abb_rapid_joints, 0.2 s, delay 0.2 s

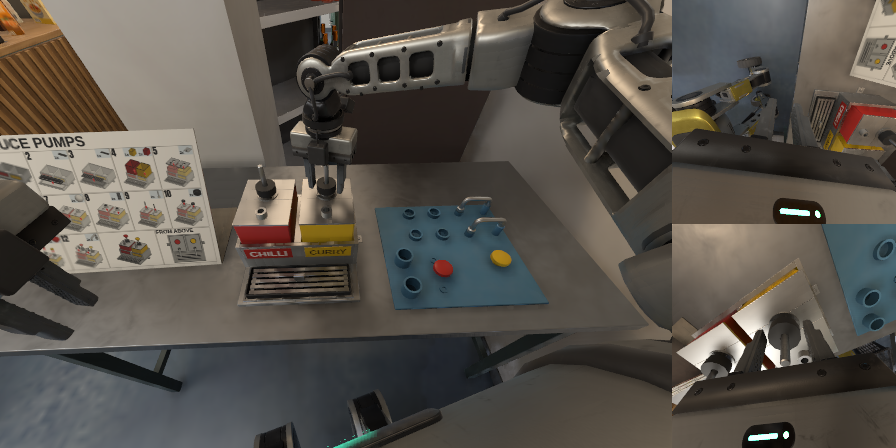R joints 102 26 -110 81 -77 77 86, 509 -123 932, 0 0 -100, -55 -83 0, 52. L joints 115 62 -94 138 -69 93 -36, 280 200 1031, 0 0 -100, 92 -38 0, 22. Torso joints 397. Base. Head -17 49. Camera 115 -23 1267, 63 -19 -75, -29 -96 0
T_ROB_R: MoveAbsJ [101.7,25.5,-109.9,81.2,-77.0,77.5,85.9], vmax, fine, tool0;
T_ROB_R: g_MoveTo 51.7;
T_ROB_L: MoveAbsJ [115.3,61.7,-94.4,137.8,-68.6,93.0,-36.3], vmax, fine, tool0;
T_ROB_L: g_MoveTo 22.1;
Set_torso [396.8];
Set_base [0.0,0.0,0.0];
Set_head [-17.1,48.7];

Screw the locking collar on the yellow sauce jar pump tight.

T_ROB_R: MoveAbsJ [99.4,26.2,-106.2,81.4,-79.9,79.7,35.8], vmax, fine, tool0;
T_ROB_L: MoveAbsJ [115.3,61.7,-94.4,137.8,-68.6,93.0,-36.4], vmax, fine, tool0;
